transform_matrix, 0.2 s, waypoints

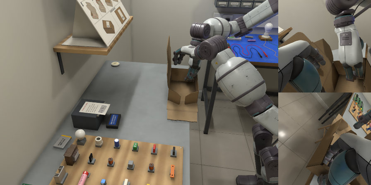R 541 -119 839, 24 -17 -96, 1 98 -17, 25, tips 22 36 153, 30 81 155, 6 80 154. L 578 -7 943, 21 -23 -95, -58 76 -31, 93, tips 22 2 154, 29 -112 155, 6 -111 154. Base. Camera 626 1035 1467, 14 -82 -55, -99 -17 -1
right matrix: -0.971 0.008 0.238 0.541 -0.034 0.985 -0.171 -0.119 -0.235 -0.174 -0.956 0.839; gripper: 0.025; thumb: 0.022 0.036 0.153; index: 0.030 0.081 0.155; middle: 0.006 0.080 0.154
left matrix: -0.789 -0.577 0.210 0.578 -0.613 0.756 -0.229 -0.007 -0.026 -0.309 -0.951 0.943; gripper: 0.093; thumb: 0.022 0.002 0.154; index: 0.029 -0.112 0.155; middle: 0.006 -0.111 0.154
base: 0.000 0.000 0.000

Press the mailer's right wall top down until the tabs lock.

right matrix: -0.972 0.008 0.234 0.542 -0.032 0.986 -0.166 -0.120 -0.232 -0.169 -0.958 0.840; gripper: 0.023; index: 0.030 0.079 0.155
left matrix: -0.856 -0.485 0.178 0.587 -0.511 0.847 -0.146 -0.030 -0.080 -0.216 -0.973 0.948; gripper: 0.086; thumb: 0.022 -0.001 0.154; index: 0.029 -0.108 0.155; middle: 0.006 -0.106 0.154
